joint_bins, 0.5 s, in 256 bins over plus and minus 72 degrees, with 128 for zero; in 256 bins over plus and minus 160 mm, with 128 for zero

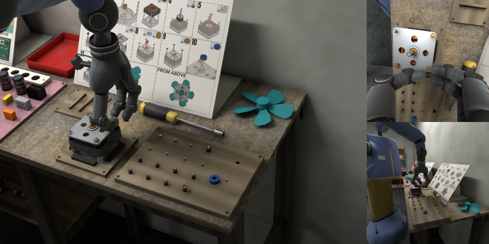R joints 113 18 -113 112 -69 15 121, 668 14 61, -1 -1 -100, 49 87 -1, 7, tips 0 -16 159, 15 14 160, -15 14 160. Torso joints 574. Camera 787 -917 766, 2 79 -62, 99 -9 -7

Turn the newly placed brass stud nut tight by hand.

134 124 120 128 137 131 36 17 128 128 128 128 128 128 128 128 128 128
